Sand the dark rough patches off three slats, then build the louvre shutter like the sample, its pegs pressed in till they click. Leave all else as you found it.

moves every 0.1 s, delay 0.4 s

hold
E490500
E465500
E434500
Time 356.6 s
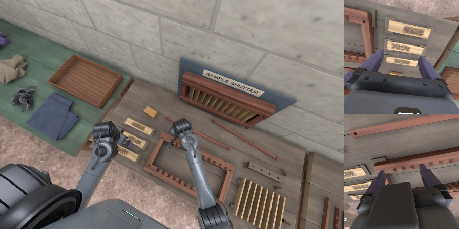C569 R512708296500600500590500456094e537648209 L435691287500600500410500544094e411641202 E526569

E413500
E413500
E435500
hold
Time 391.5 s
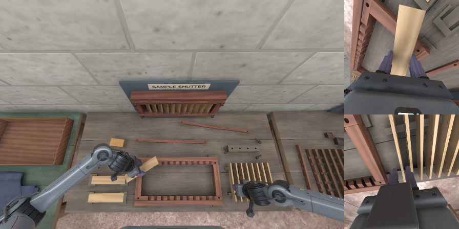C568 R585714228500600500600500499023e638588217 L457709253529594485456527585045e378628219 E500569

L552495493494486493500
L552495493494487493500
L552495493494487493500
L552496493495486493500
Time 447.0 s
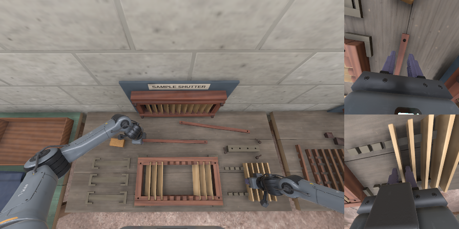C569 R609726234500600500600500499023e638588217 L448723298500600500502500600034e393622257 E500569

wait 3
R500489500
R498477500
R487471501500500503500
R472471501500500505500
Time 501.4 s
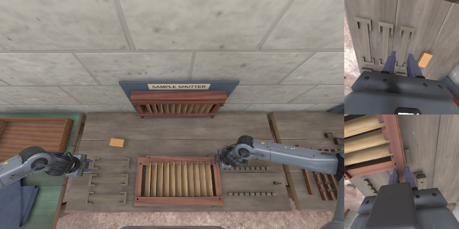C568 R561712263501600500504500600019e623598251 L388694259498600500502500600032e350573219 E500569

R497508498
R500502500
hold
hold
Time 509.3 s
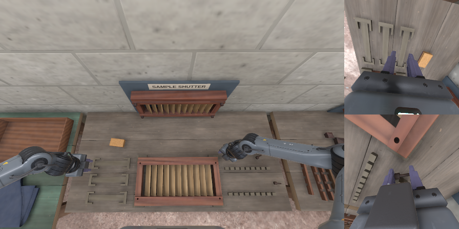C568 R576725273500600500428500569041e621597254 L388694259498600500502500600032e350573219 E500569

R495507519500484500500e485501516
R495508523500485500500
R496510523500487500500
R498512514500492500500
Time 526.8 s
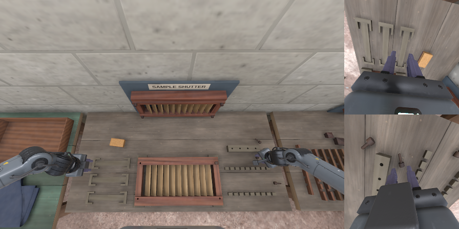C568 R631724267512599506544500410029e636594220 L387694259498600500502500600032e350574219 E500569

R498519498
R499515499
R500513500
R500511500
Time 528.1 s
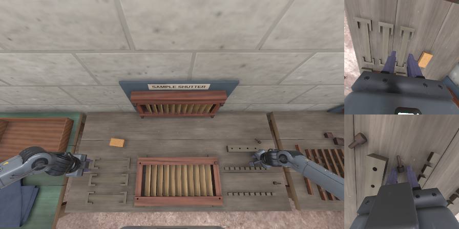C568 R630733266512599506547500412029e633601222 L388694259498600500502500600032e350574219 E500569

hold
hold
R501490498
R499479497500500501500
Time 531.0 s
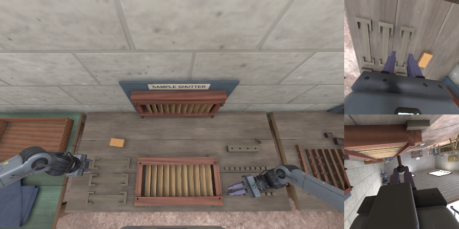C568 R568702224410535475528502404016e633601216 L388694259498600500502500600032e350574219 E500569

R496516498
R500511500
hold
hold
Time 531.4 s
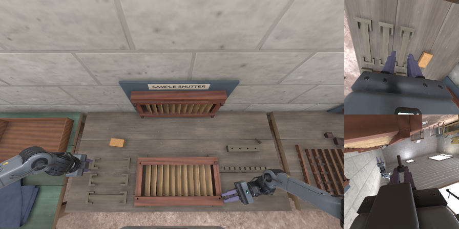C569 R558701217404512475525500403016e627611218 L388694259498600500502500600032e350574219 E500569

hold
hold
R502502496
R503504492
R503504491
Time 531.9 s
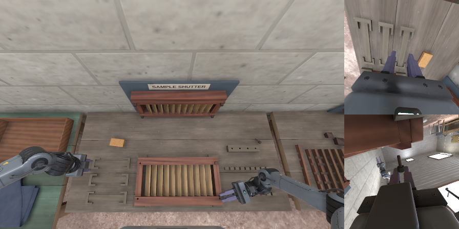C569 R558705217404511475526500403016e623616221 L388694259498600500502500600032e350574219 E500569

R503504492
R502506496
R501507499
R500507500
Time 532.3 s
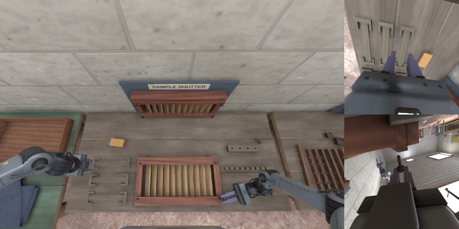C568 R559706215404511475526500403016e623617220 L388694259498600500502500600032e350574219 E500569

R500508500
R500508500
R500508500
R500509500
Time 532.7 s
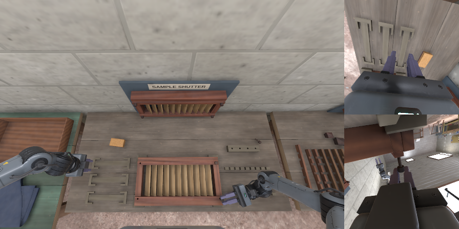C568 R560709214404511475525500403016e621619221 L387694259498600500502500600032e350574219 E500569

R501509499
R501509499500500499500
R501511499
R501511500
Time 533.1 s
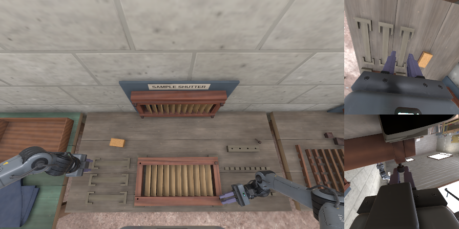C568 R560712214404511475525500403016e618622223 L388694259498600500502500600032e350574219 E500569

R501510500
R501509500
hold
hold
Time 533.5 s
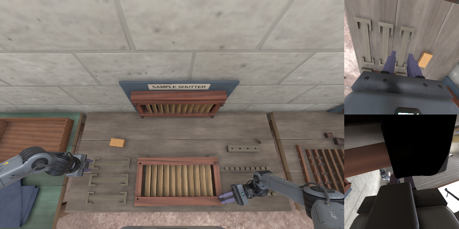C568 R560715214404510475525500403016e615625225 L388694259498600500502500600032e350574219 E500569

R501505499
R501503499501500497513
hold
hold
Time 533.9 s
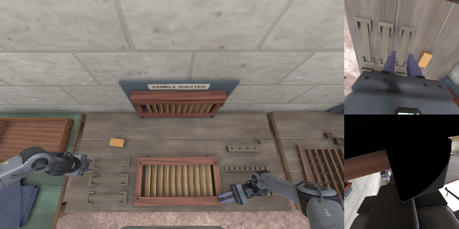C568 R560716214404509475525500403017e612626226 L388694259499600500502500600032e350574219 E500569

hold
R501500501
R507490502
R513482505502499499500
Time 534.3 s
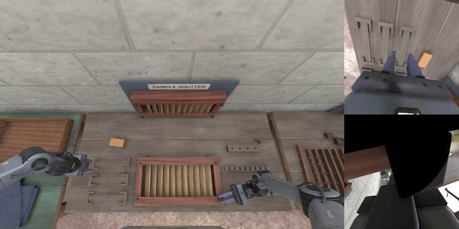C568 R560716213404510475525500403026e613626225 L388694259499600500502500600032e350574219 E500569

R519485510507495498500
R521493514512491498500
R519499517514490497500e508485521
R519502517514490497500e506485519
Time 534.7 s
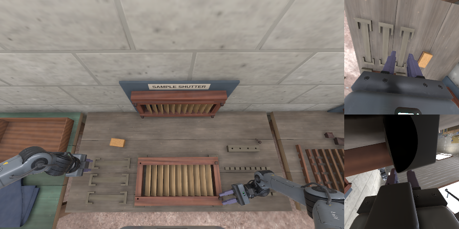C568 R562713214404512475525500403030e615624225 L387694259498600500502500600032e350574219 E500569

R520502516514490497500
R520503517514489497500
R520503517514489496500
R519503518514490496500
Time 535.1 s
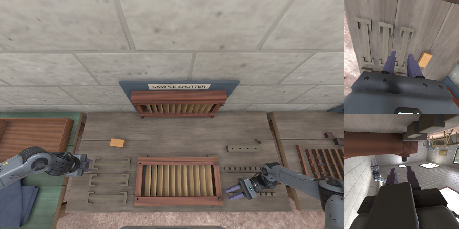C568 R571711220408521466538516409030e621616230 L387694259498600500502500600032e350574219 E500569

R520503517514490497500
R520503517514489497500
R520503518515489496500
R520503518515490496500
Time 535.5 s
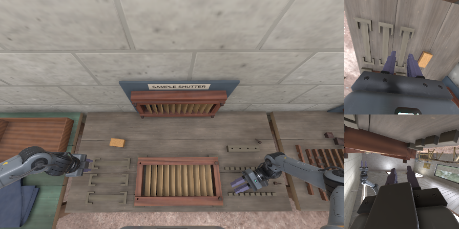C568 R580712228416535458553532422030e623610237 L387694259498600500502500600032e350573219 E500569

R520503518514490497500
R520503518514489497500
R519503519514489496500
R520503519514490496500
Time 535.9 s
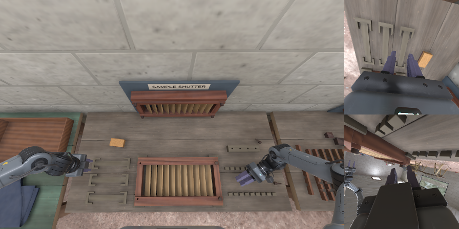C568 R589713236426549454567545440030e624605242 L388694259498600500502500600032e350573219 E500569

R520502519514490497500
R520502519514490497500
R520503519514490496500
R520503519514490496500
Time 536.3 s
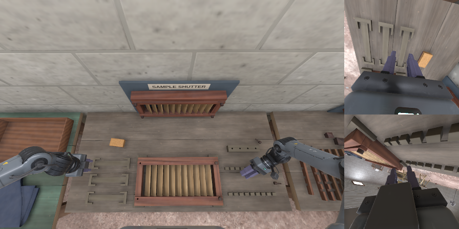C568 R598714244436563455577551463030e626599244 L388694259498600500502500600032e350573219 E500569

R520502519514490497500
R520502520515489497500e504487500
R520502520515489496500e505489500
R520502521514490496500
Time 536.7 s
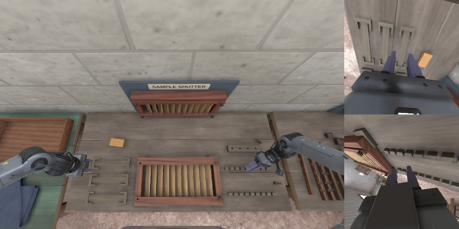C568 R607715252447575461584552487030e628595245 L388694259498600500502500600032e350573219 E500569

R520502520514490497500
R520501521515490497500
R520501521515490496500
R520502520514490496500
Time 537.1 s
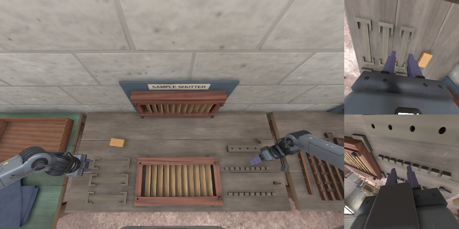C568 R616717261457586471587548512030e630590244 L388694259498600500502500600032e350574219 E500569

R519502520514490497500
R520501521515490497500
R520500521515490496500
R519501520514490496500
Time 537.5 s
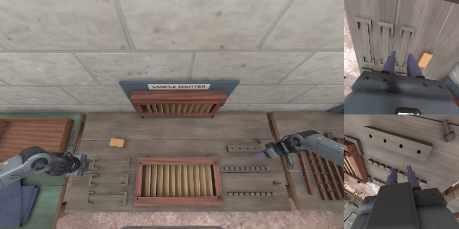C568 R625717270465593485585538536030e632588242 L388694259499600500502500600032e350574219 E500569

R519501521514490497500
R519500521514490497500
R518501520514490497500
R516504518513491497500
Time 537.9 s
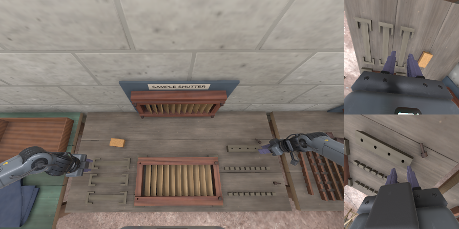C569 R634717280472596501580523556030e633587240 L388694259499600500502500600032e350574219 E500569

R511510513509494498500
R505515506505497499500
R501511502
R500504500
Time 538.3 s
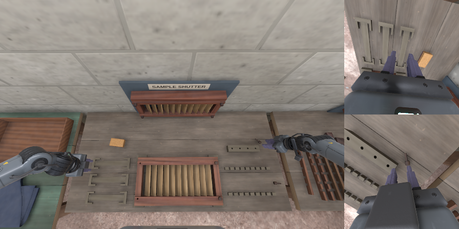C568 R643718288475595517570506571030e633588239 L388694259498600500502500600032e350574219 E500569

hold
hold
hold
R500509500
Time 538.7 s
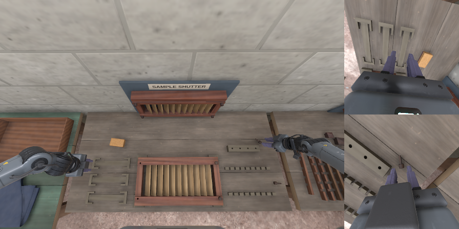C569 R645723291475594522567500574030e630594240 L387694259498600500502500600032e350574219 E500569

R500517499500501500500
R498519499
R500516499
R501513500500500499500
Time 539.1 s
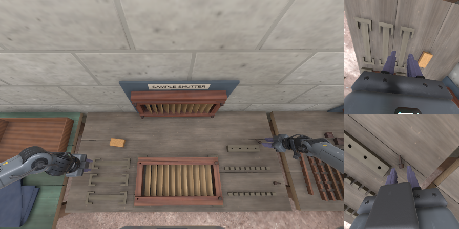C569 R645723291476594522567500574030e630594240 L388694259498600500502500600032e350574219 E500569

R500510500
R499506500
hold
R500502500500500500471
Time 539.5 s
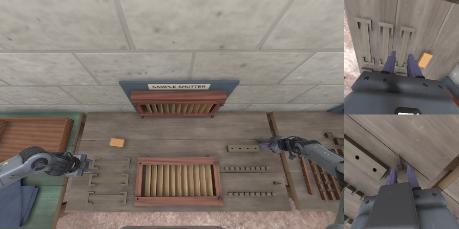C569 R645731291476594522568500573030e626602242 L388694259498600500502500600032e350574219 E500569

hold
hold
R500502500
hold
hold
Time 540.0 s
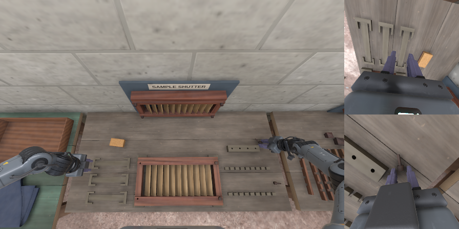C568 R645733291476594522568500573029e624605242 L388694259498600500502500600032e350574219 E500569

hold
hold
R499490500
R497479499501500499500e518470498
R490472499503496497500e522461493
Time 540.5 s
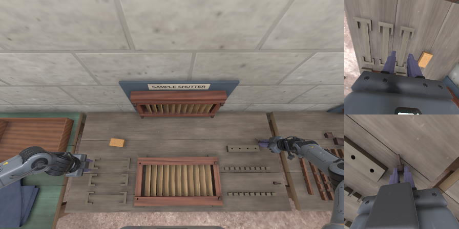C568 R645733291476595522568500573016e624605242 L388694259499600500502500600032e350574219 E500569

R477474496505492495500e522463483
R467481495508489493500e518472480
R464486495509488492500e513481481
R463487495509488492500
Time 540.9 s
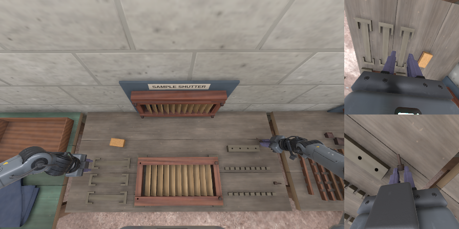C569 R644727291478595523567498574016e628599242 L388694259499600500502500600032e350574219 E500569

R463488496509487492500
R463490496509487492500
R463490496510488492500
R463490495510488492500
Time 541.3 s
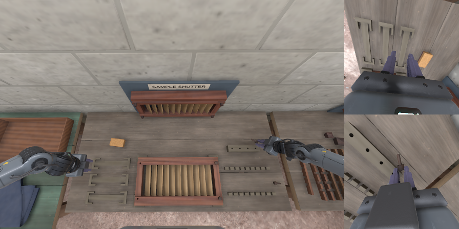C569 R630718289484594531553482583016e635586234 L388694259498600500502500600032e350574219 E500569

R463491495509488491500
R462492495509488491500
R462493495509487492500
R463494495509487492500
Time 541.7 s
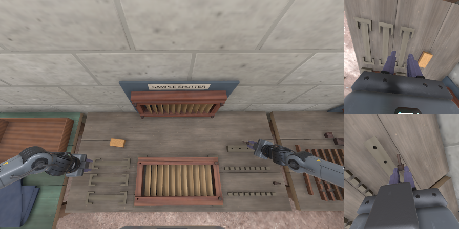C568 R613713287489590542533463587016e638583228 L388694259498600500502500600032e350574219 E500569

R463494495510488491500
R462494495510488491500
R462495496509488492500e492522503
R463495496509487492500
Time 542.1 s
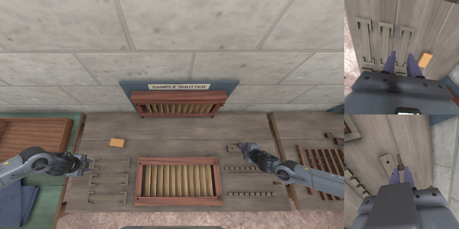C568 R598710285492586551512450586016e637585228 L388694259498600500502500600032e350574219 E500569

R462495495510487491500
R462494495510488491500
R461495495510488491500
R462495495510487491500e481531502
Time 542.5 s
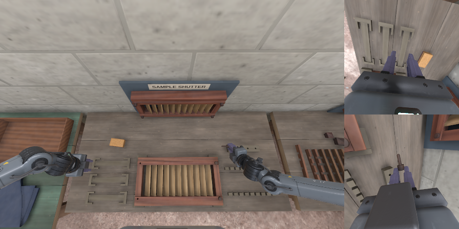C568 R580707283492578562486438577016e634592230 L388694259498600500502500600032e350574219 E500569

R462494495509487491500
R462494495509488491500
R462495496510488492500e477529499
R461495495510488492500e478528494
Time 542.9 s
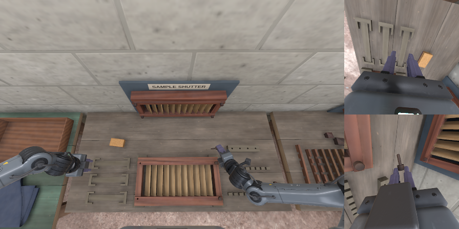C568 R562705281490570571463431562016e628604234 L388694259498600500502500600032e350574219 E500569

R461494494510487491500e479526491
R461494494509487491500e481524487
R461495494509488491500e481523483
R461495494510488491500e481521482
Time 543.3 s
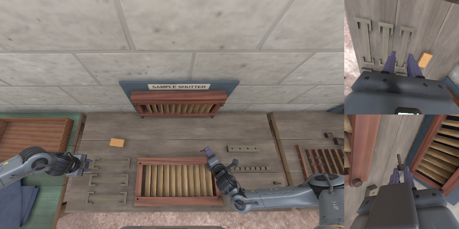C568 R545702279484561578444430544016e619617234 L387694259498600500502500600032e350574219 E500569

R461494494510487491500e480518488
R461494494509487492500e480516494
R461495494509487492500e481515492
R461495493509487491500
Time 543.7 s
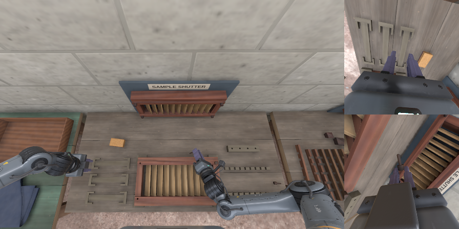C568 R528700277477552582428434522016e609628229 L388694259498600500502500600032e350574219 E500569

R461496493509488491500
R461497494509488492500
R461497493509487492500
R461498493509487491500
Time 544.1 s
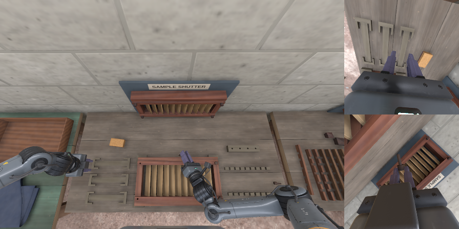C568 R510697274467544584418444497016e600636224 L388694259498600500502500600032e350574219 E500569

R461499493509488491500e475507508
R461500493509488492500e475506509
R461500492509487492500e476505508
R461501492509487491500e476505508
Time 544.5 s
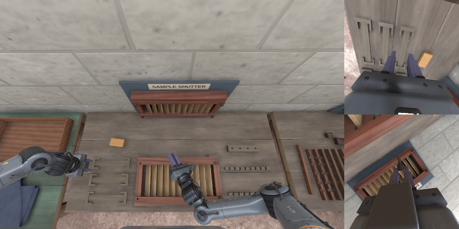C569 R493696271457538582413457474016e590641225 L388694259498600500502500600032e350573219 E500569

R461502492509488491500e475504508
R461503493509488491500
R462504493509488492500
R465509493508488492500
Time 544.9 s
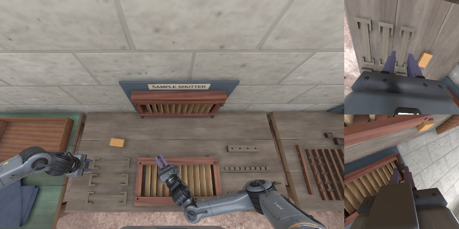C569 R475696268446533578416474453016e579644229 L388694259498600500502500600032e350574219 E500569

R471514494506490493500
R483517496503494496500
R494518498501498499500
R500512499
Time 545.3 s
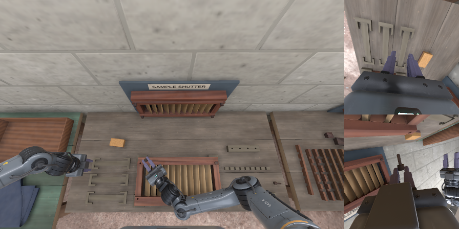C568 R458698265437530571424493435016e568645232 L388694259498600500502500600032e350574219 E500569

hold
hold
hold
hold
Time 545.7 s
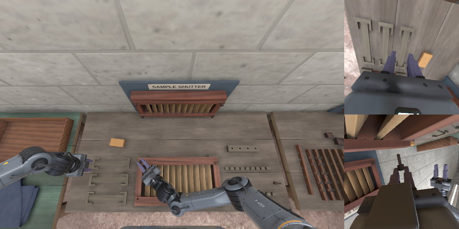C568 R451704264433530568429500430016e560646231 L388694259498600500502500600032e350574219 E500569

R497501498
R493503496
R491505495
R493506496
R497507498
R500507500
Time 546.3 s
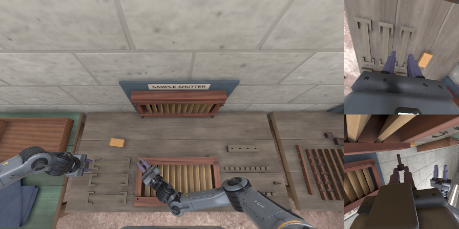C568 R451705264433530568429500430016e559646231 L388694259498600500502500600032e350574219 E500569

R500508500
R501509500
R501509500
R501510500
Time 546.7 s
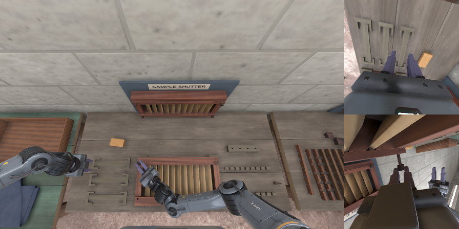C569 R448708262433530568429500430016e555647228 L388694259498600500502500600032e350574219 E500569

R502511500
R502512499
R502514499
R502513499
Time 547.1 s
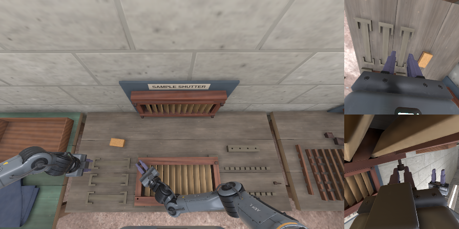C569 R448711262433529568429500430016e553647227 L387694259498600500502500600032e350574219 E500569

hold
R502508499
hold
hold
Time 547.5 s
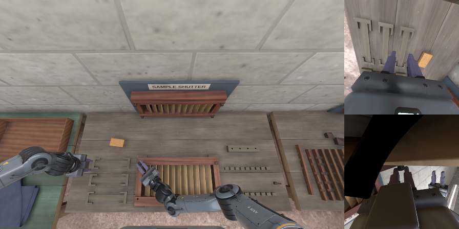C568 R448715262433528568429500430016e551648224 L387694259498600500502500600032e350574219 E500569

R502505499
R502504499498500498513
R502503499
hold
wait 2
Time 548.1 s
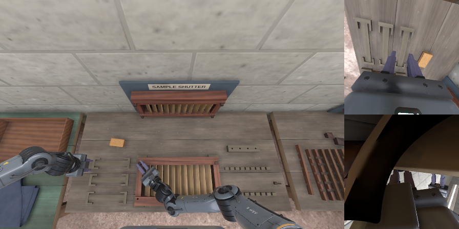C568 R448715262433528568429500430016e550648224 L387694259498600500502500600032e350574219 E500569

hold
R500499499
R505491496
R512483493499500498500e522498513
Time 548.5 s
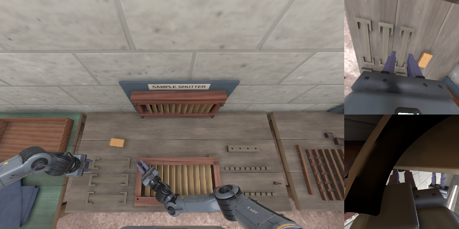C568 R448716262433529568429500430026e551648224 L387694259498600500502500600032e350574219 E500569

R527486493497498494500
R541494493496497490500
R549500493495497487500
R550503493494497486500
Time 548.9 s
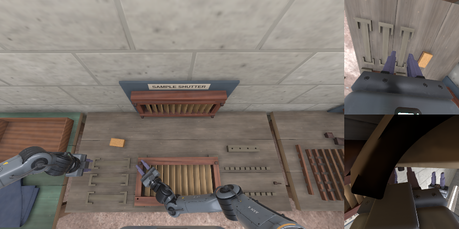C568 R449715262433530568429500430029e553648225 L387694259498600500502500600032e350573219 E500569

R551504494494497486500
R552505493494496486500e542481514
R552505493493496486500
R552504494493497486500
